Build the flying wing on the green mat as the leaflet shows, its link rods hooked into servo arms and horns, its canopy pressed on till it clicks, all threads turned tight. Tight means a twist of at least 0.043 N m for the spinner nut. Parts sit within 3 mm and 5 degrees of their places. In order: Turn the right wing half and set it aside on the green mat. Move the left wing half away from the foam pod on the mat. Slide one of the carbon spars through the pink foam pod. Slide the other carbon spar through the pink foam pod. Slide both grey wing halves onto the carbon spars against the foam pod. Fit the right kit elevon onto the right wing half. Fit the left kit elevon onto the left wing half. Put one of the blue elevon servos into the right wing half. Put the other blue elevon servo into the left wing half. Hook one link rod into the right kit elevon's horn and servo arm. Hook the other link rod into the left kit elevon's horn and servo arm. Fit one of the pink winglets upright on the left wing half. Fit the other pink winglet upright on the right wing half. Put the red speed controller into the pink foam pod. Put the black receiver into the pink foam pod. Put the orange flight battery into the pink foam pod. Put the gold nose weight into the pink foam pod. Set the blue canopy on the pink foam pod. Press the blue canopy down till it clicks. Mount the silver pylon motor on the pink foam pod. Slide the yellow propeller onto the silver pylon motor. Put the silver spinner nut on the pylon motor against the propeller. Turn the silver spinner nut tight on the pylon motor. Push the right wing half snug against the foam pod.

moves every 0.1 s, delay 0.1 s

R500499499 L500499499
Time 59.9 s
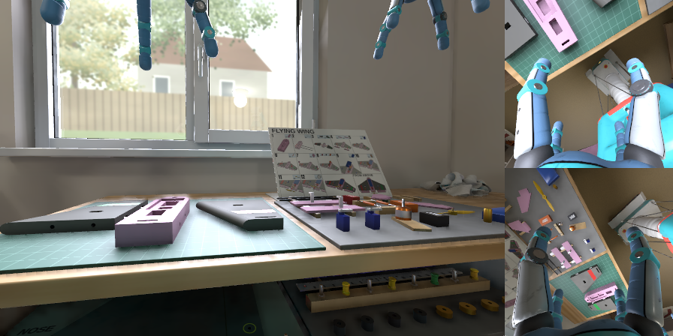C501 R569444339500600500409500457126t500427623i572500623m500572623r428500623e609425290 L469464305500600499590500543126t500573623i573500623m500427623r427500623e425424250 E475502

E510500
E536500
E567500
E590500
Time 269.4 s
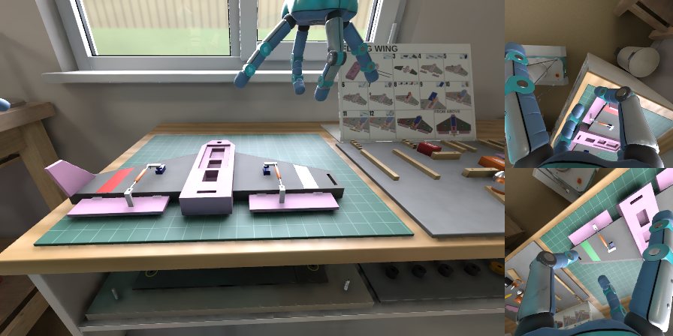C528 R518507327502600500475501597045t500471623i596500608m500529623r404500608e588437320 L412513290499600501405499530027t500520623i596500608m500480624r407500611e391424230 E474528

L486486458499513500500
L490489469499509500500
L493493480499506500500
L497496490
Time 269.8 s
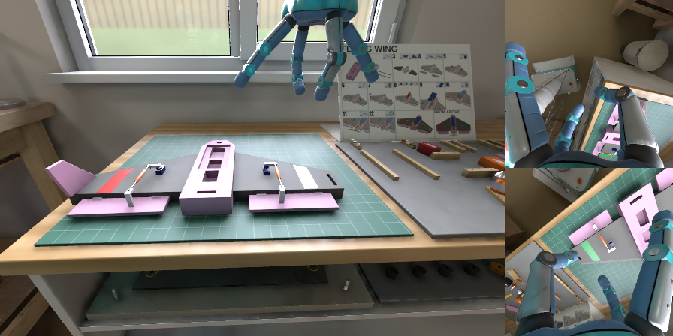C528 R518507327502600500475501597045t500471623i596500608m500529623r404500608e588437320 L406508272500600501412500547027t500520623i596500608m500480624r407500611e383421212 E474528

hold
hold
hold
Rt500499500m500501500
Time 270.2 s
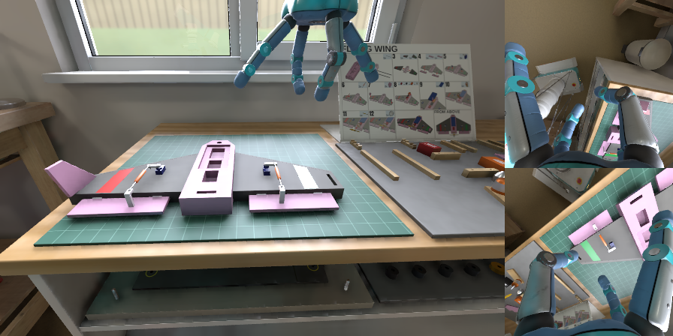C528 R518507327502600500475501597045t500471623i596500608m500529623r404500608e588437320 L406507269500600500413500550027t500520623i596500608m500480624r407500611e382421209 E474528

Rt500491502m500509502
Rt500476504m500523504
Rt500466502m500535501
Rt500469498m500534497
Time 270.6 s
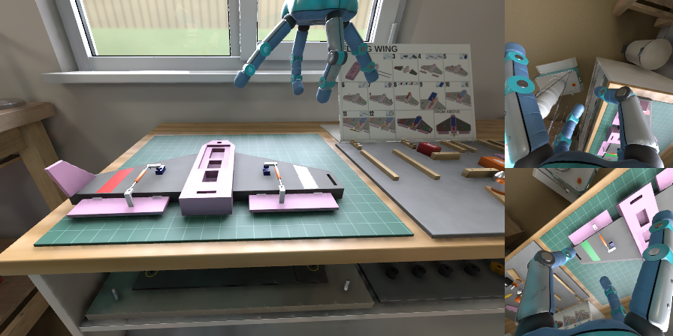C528 R518507327502600500475501597064t500461626i596500608m500538626r404500608e588437320 L406507269500600500413500549027t500520623i596500608m500480624r407500611e382421209 E474528

Rt500479496m500523496
hold
hold
hold
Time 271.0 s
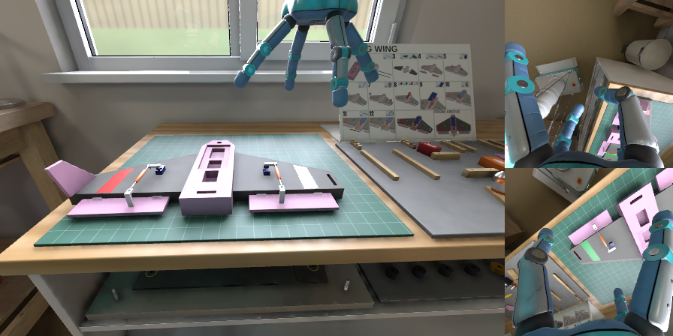C528 R518507327502600500475501597126t500429624i596500608m500571624r404500608e588437320 L406507270500600500413500549027t500520623i596500608m500480624r407500611e382421209 E474528

hold
R503488500500502500500t500507500m500494500
R509479501500506500500t500513500m500488500
R526486504501518500500
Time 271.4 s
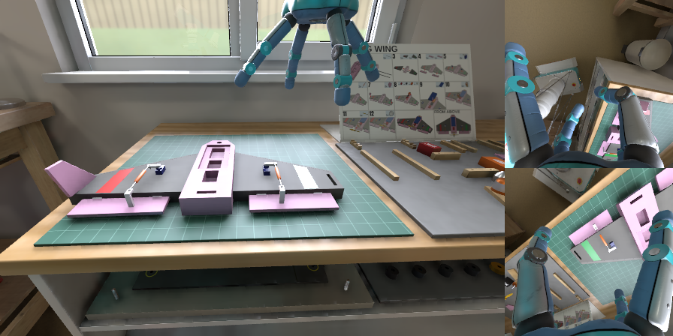C528 R519505327502600500476501597126t500429623i596500608m500571624r404500608e588437319 L406507270500600500413500549027t500520623i596500608m500480624r407500611e382421209 E474528

R544498508501531500500t500509499m500490499
R556506510500539500500t500506500m500490500
R560509511500542500500t500505500m500489500e547508472
R560510511501542500500t500505500m500489500e544509469
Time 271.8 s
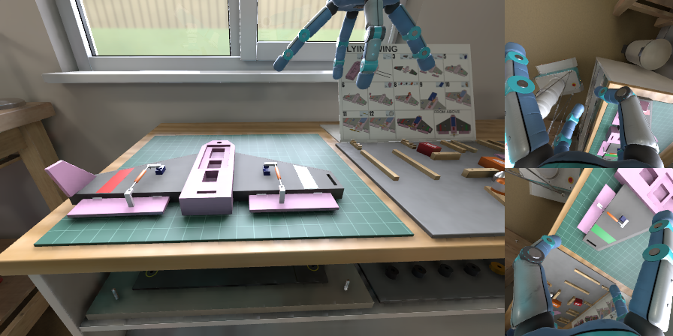C528 R535503331502600500517500599100t500443623i596500608m500557623r404500608e604438312 L406507270500600500413500549027t500520623i596500608m500480624r407500611e382421209 E474528

R559510511501542500500t500506500m500489499e540511468
R560511511500542500500t500507500m500489496
R560511512500542500500t500508500m500488492
R560511512501542500500t500508499m500487489
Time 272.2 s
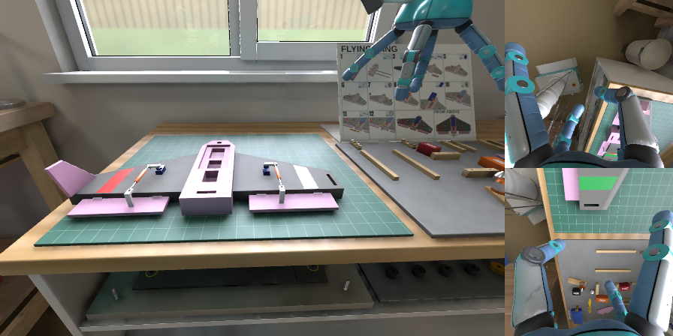C528 R561508336501600500572500569080t500450623i596500608m500543622r404500608e622442299 L406507270500600500413500549027t500520623i596500608m500480624r407500611e382421209 E474528

R560511511501542499500t500507497m500495495
R560511511500542499500t500508494m500496495
R559511511500542500500t500510492
R559511512501542500500
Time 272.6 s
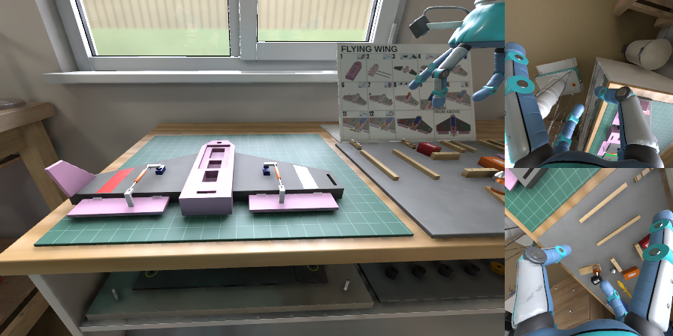C528 R587514342501600499599499512059t500460620i596500608m500532613r404500608e631447286 L406507270500600500413500549027t500520623i596500608m500480624r407500611e382421209 E474528

R560511512501541500500t500504496
R560511511500541500500t500502497
R559511511500542500500t500502497
R559511511500542499500t500501500i499500501m500498499r501500501
